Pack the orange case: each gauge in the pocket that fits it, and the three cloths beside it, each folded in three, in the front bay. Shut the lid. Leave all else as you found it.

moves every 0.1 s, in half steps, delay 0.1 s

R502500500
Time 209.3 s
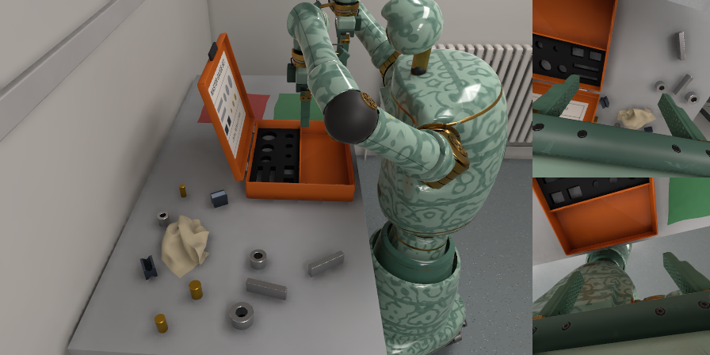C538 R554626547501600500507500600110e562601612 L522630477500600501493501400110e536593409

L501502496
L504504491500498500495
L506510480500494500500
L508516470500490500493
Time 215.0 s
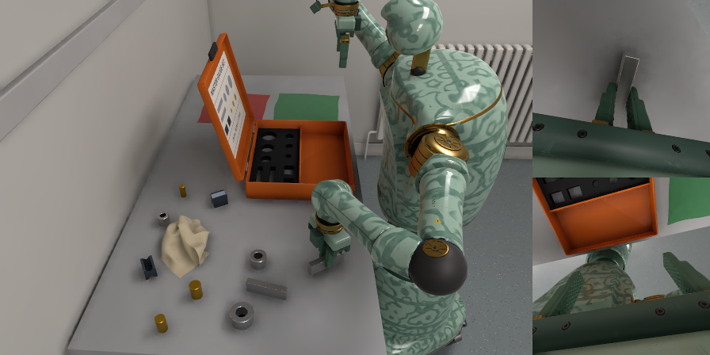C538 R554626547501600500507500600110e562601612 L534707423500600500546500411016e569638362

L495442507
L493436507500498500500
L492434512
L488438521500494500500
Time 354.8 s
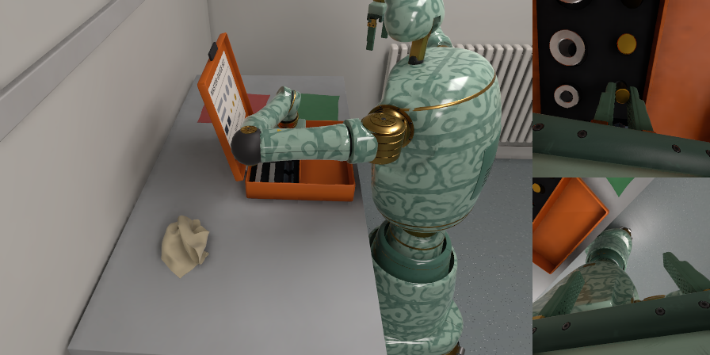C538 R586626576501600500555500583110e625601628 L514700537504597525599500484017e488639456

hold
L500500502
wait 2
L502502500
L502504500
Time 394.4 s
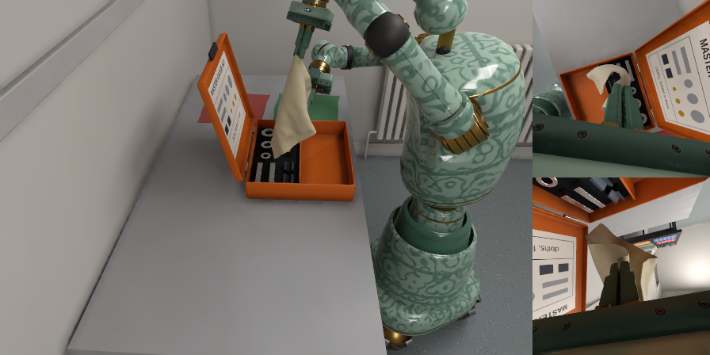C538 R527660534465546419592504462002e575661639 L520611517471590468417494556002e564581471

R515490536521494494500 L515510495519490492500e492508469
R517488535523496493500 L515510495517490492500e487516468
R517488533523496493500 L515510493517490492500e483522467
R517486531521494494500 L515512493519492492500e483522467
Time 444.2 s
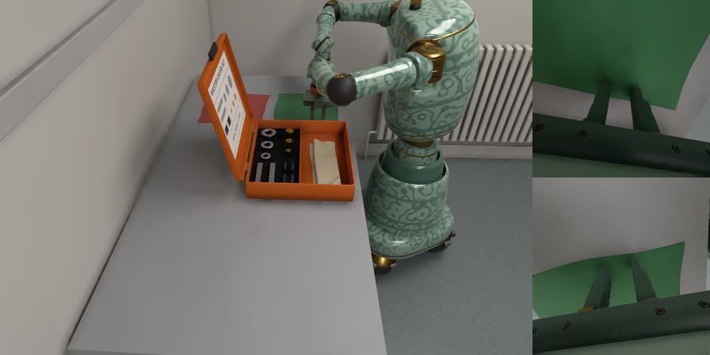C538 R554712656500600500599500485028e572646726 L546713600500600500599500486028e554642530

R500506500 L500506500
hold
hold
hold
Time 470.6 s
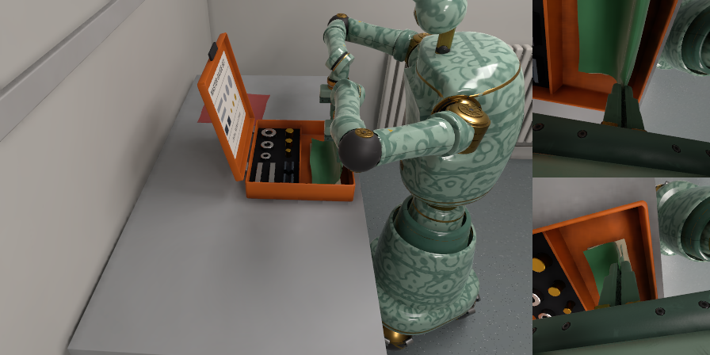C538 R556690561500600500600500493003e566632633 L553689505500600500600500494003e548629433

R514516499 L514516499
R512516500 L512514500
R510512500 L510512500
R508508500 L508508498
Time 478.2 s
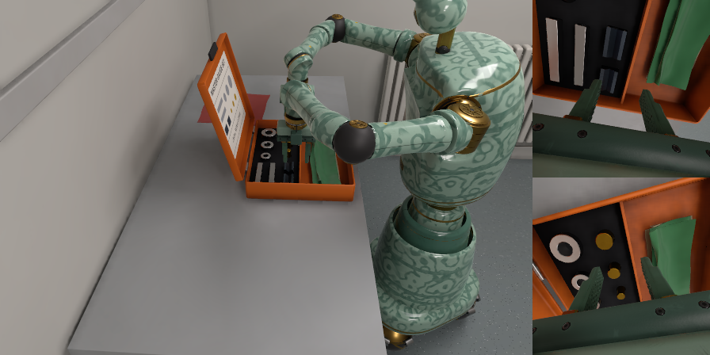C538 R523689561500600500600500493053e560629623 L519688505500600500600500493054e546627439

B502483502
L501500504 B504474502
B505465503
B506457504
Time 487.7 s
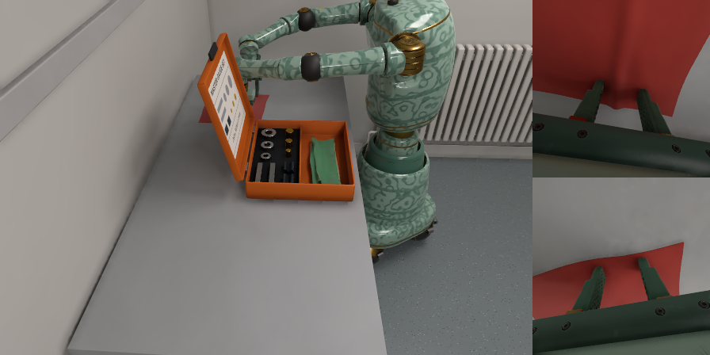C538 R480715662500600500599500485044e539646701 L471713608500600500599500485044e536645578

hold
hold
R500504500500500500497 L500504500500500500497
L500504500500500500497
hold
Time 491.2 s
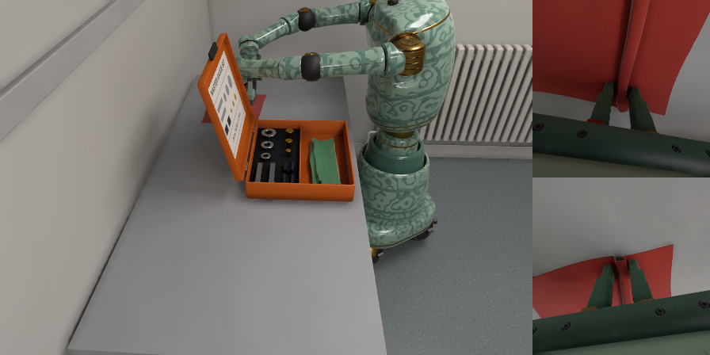C538 R480715662500600500599500485019e539646701 L471713608500600500599500485019e536645578

hold
hold
R500504502500500500497 L500504500500500500497
hold
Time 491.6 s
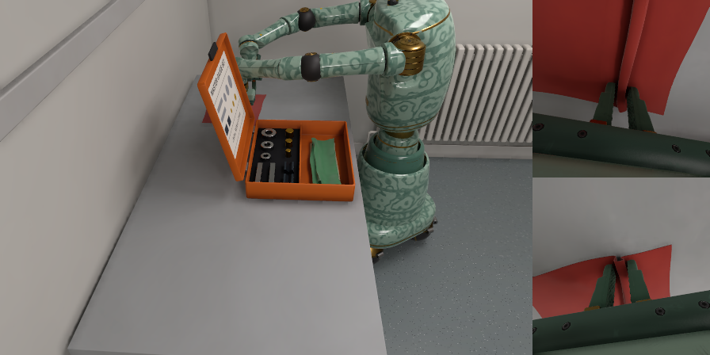C538 R480715662500600500599500485016e539646701 L471713608500600500599500484016e536645578

hold
hold
R500504500500500500496 L500504498500500500496
hold
hold
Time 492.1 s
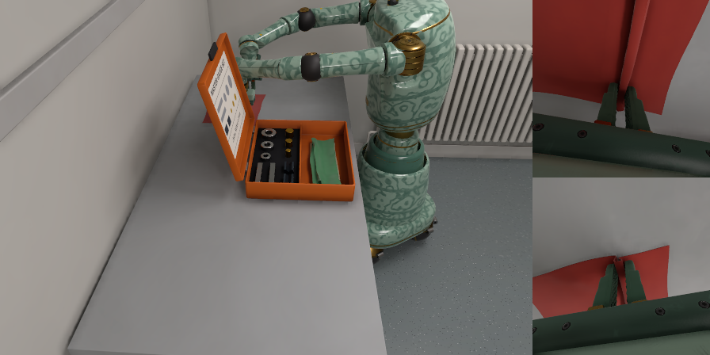C538 R480715662500600500599500484012e539646701 L471713608500600500599500484012e536645578

hold
R500504502500500500497 L500504500500498500497
hold
R500504500500500500496 L502504500500500500496
hold
R500504500500500500490 L500504498
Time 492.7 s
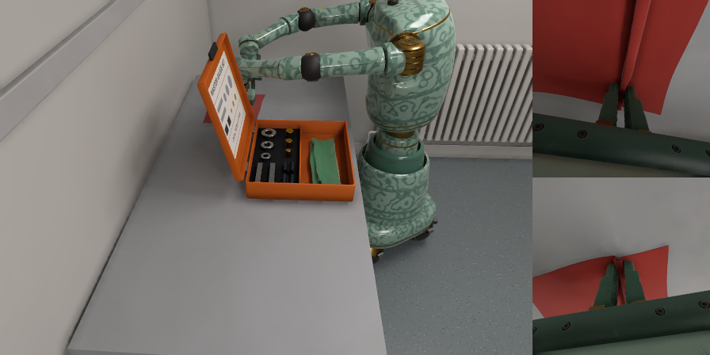C538 R480715662500600500599500484011e539646701 L471713608499600500599500485010e536645578

L500504498500500500490
hold
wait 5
R502502502 L502502500
R502498502 L502498500
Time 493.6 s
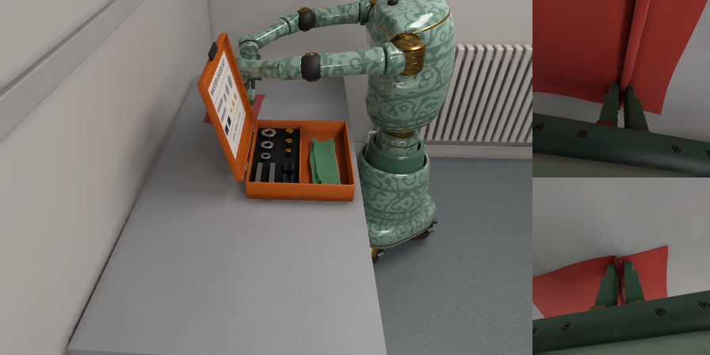C538 R480715662500600500599500484010e539646701 L471713608499600500599500484009e536645578

R502492502 L502492500
R502486502 L504486499
R505480503 L506480501
R507476503 L508476500
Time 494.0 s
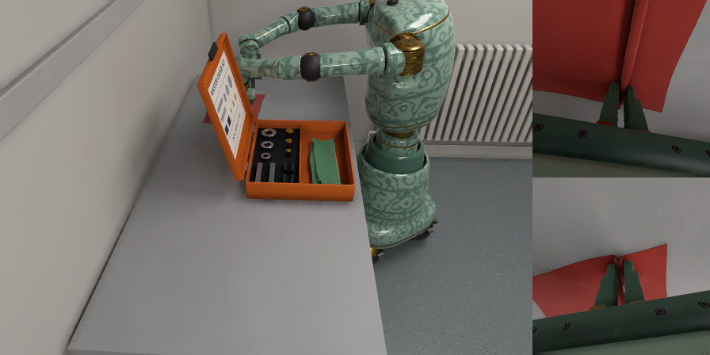C538 R480714662500600500599500485010e539645702 L472712608500600500599500485009e536644577

R509472502 L510472500
R511468502500498500500 L515468501502498498500
R517464505 L521464502
R522462506500498500500 L525462503500498500500
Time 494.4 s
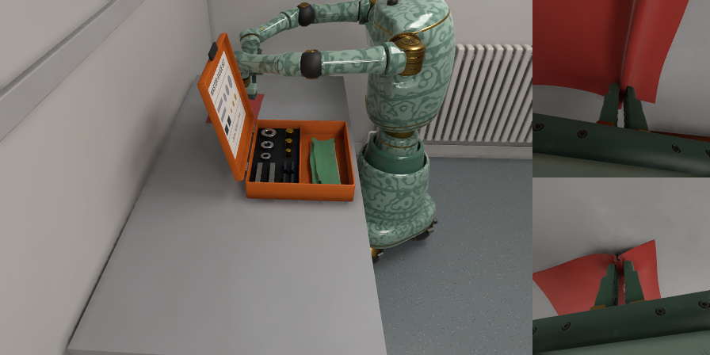C538 R481708662500600500599500485010e539641705 L473706608500600500599500485009e536640573

R524460505500496500500 L527460505500498500500
R526458505 L529460504500496500500
R526458505 L531458502
R526458505500498500500 L531458504500496498500
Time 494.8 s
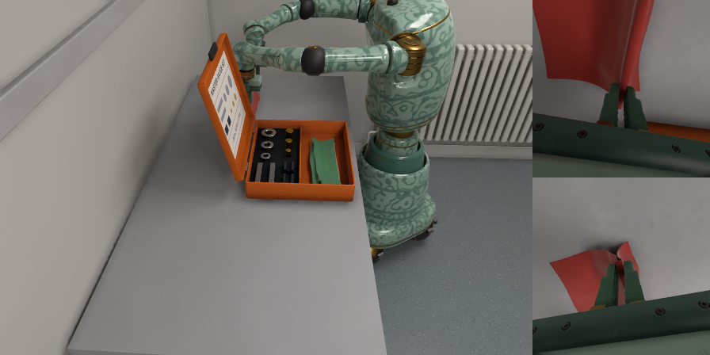C538 R486700663499600500599501487010e540636712 L479698609499600500599501487009e536634566

R526458505502496498500 L531458504
R526458505502496498500 L531458504500496498500
R525460503500496500500 L531460504
R527462505 L531460502500498500500
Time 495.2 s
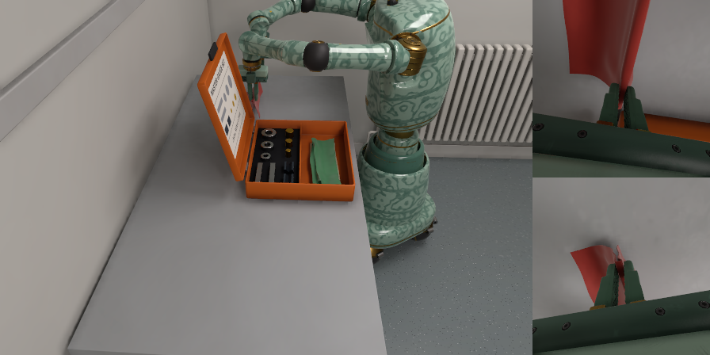C538 R491691664500600500599500489010e541630716 L485690610500600500599500489009e538628561

R529462504500498500500 L533462503500498500500
R531464502500496498500 L537464501500496500500
R533464501e508486519 L539464500
R533466501500496500500 L539466500500496498500
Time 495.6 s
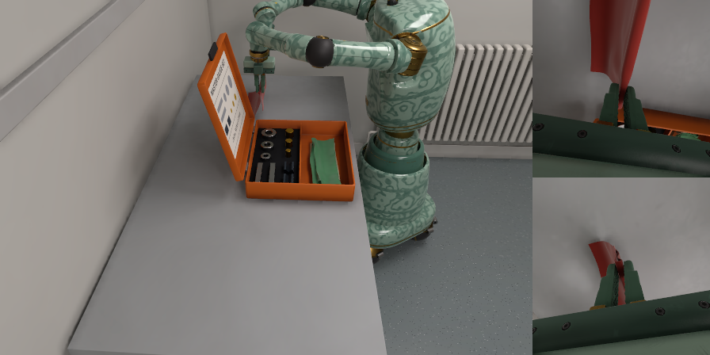C538 R497683665500600500600500491010e543625721 L492682611499600500600501491009e540623557

R535466503 L539468502
R535466501502498500500 L539468500500498498500
R535468501502498498500 L539466500500498500500
R535468501500496498500 L541468500500496500500
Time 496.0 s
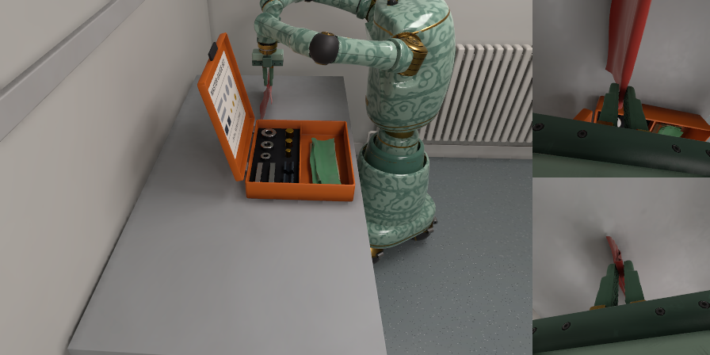C538 R503676665499600500600501493010e545622725 L500675611500600500600500493009e542619552

R535468501 L541468500
R535468501500496500500 L541468500500498498500
R535468501 L539466500500496498500
R535468501 L539468500
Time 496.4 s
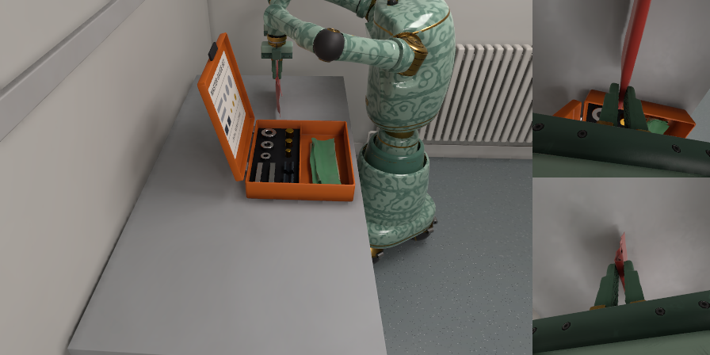C538 R510670665500600500600500496010e547618728 L508668611500600500600500496009e545615549

R533468503500498500500 L539468500500498500500
R533470501500496500500 L537470501500498500500
R529472500 L533472501500496500500e508492490
R525476501502498498500 L531476500
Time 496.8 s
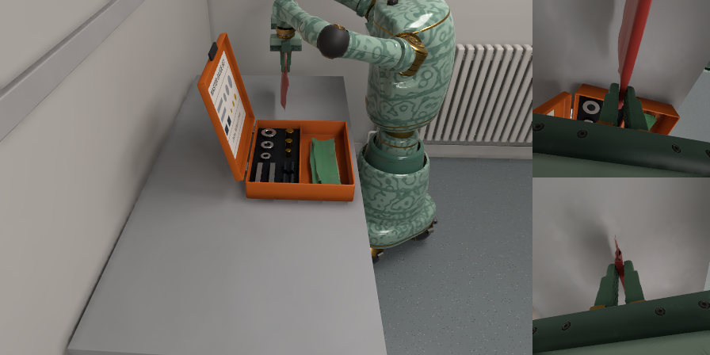C538 R517663665499600499600501498010e549614731 L516662611499600500600501498009e548611546

R523480501502498498500 L524480499
R518482500 L522482500
R516484501500498500500 L518486500500498500500
R513488502 L515488501
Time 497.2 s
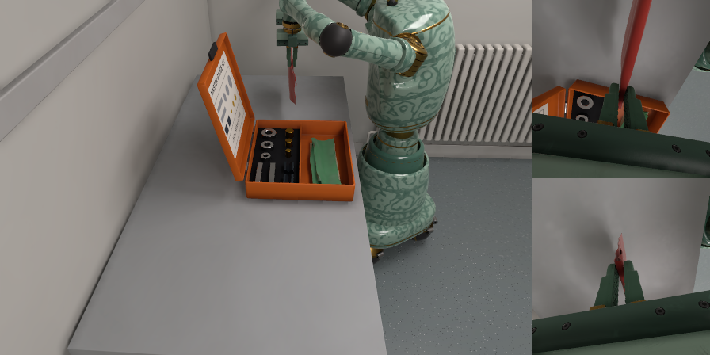C538 R522659665500600500600500499010e551612731 L521657611500600500600500499009e549610545

R508492500 L510492500
R506494501 L506494501
L504496499
hold
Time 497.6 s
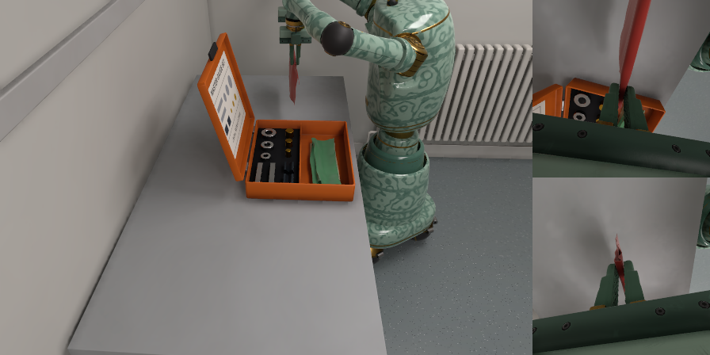C538 R524657665500600500600500500010e551611732 L523656611500600500600500500009e550609544

hold
hold
hold
hold
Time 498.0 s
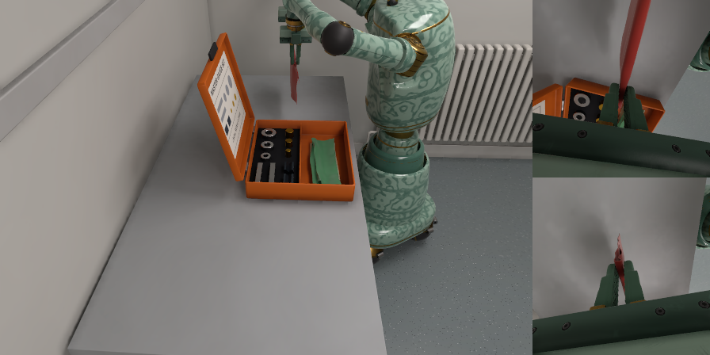C538 R524657665500600500600500500010e552610732 L524656611500600500600500500009e550609544

hold
hold
hold
hold
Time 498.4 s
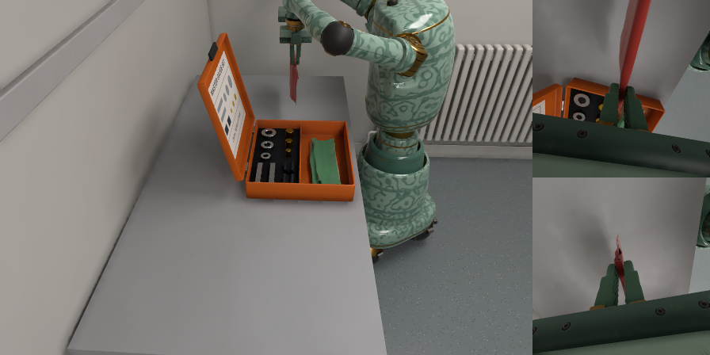C538 R524657665500600500600500500010e551610732 L524656611500600500600500500009e550609544

B500502500
B499507499
B498514499
B497521498
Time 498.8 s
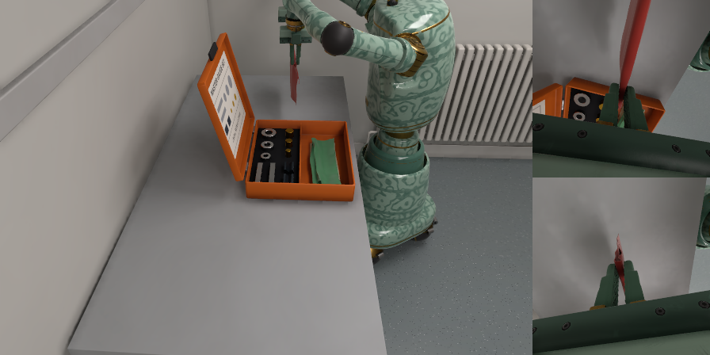C538 R524657665500600500600500500010e552610731 L524656610500600500600500500009e550609543

B496528498
B494534497
B494540497
B493546496
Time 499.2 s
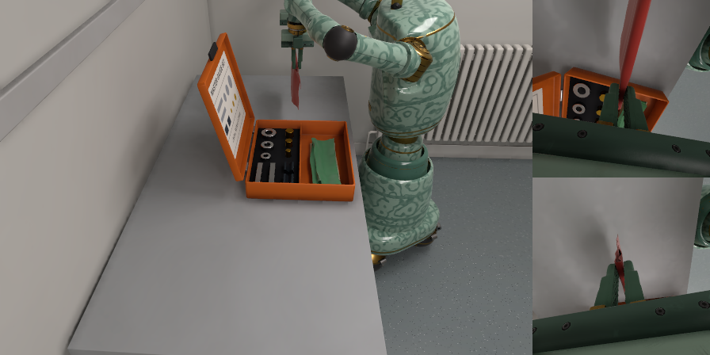C538 R525657654500600500600500499010e554610720 L525656600500600500600500499009e551609533

B492551496
B492555496
B492558496
B491560495
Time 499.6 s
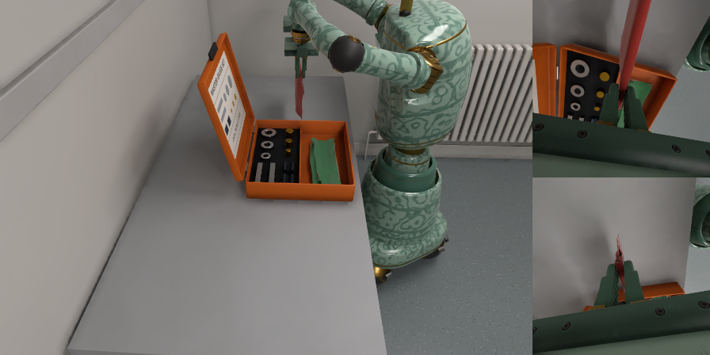C538 R528657634500600500600500498010e557610700 L527656580500600500600500498009e552609513

B491562495
B491562495
B491561495
B491560495
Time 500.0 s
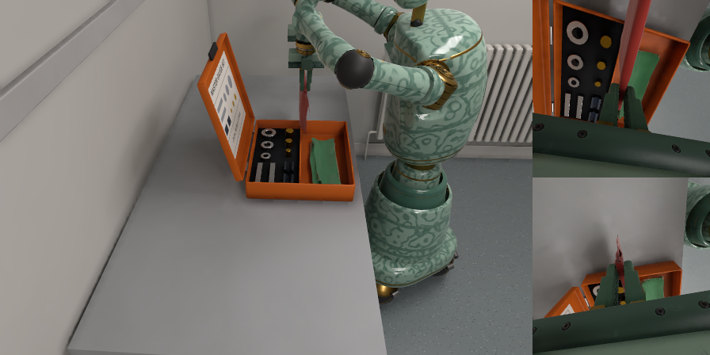C538 R531657610500600500600500497010e561610676 L529656556500600500600500497009e553609488

B491558495
B491555496
B492551496
B493547496
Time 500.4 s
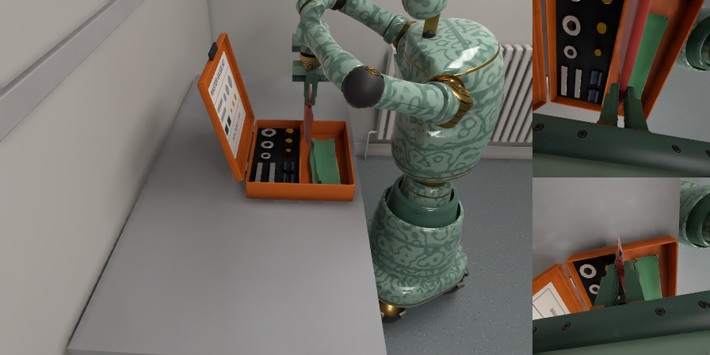C538 R534657587500600500600500495010e565610652 L531656533500600501600500495009e554609465

B494541497
B495535497
B496529498
B497522498
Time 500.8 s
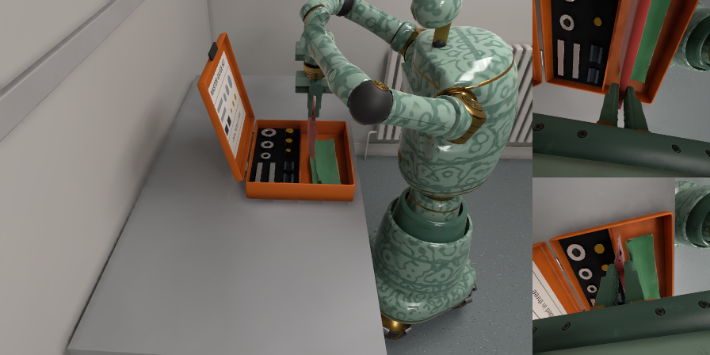C538 R535657570500600500600500494010e567610636 L532656516500600501600500494009e554609448

B498515499
hold
hold
hold
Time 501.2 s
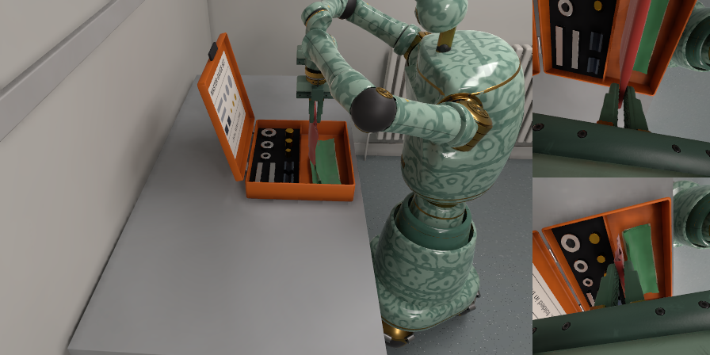C538 R536657564500600500600500494010e568610629 L532656510500600501600500494009e555609442

hold
hold
hold
hold
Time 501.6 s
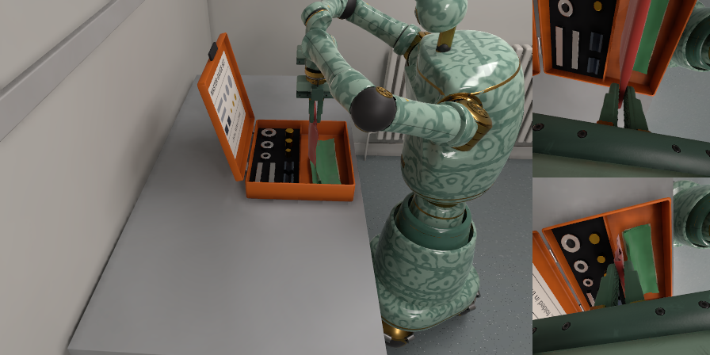C538 R536657564500600500600500494010e567610629 L532656510500600500600500494009e555609442

hold
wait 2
R502500500 L502502500
R502504500 L502504500
R504508497 L504508497
